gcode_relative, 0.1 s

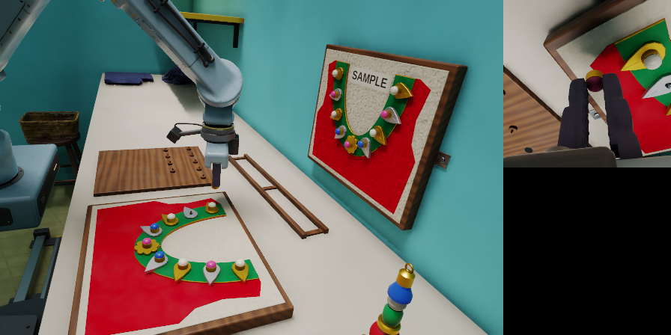R 546 -208 78, 1 0 -100, -29 -96 0, 12. Base. Camera 370 -805 385, 36 84 -41, 93 -36 8

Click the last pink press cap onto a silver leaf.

G91 G1 X-14.4 Y-13.9 Z-1.4 A-0.1 B0.0 C-6.5 S0.3
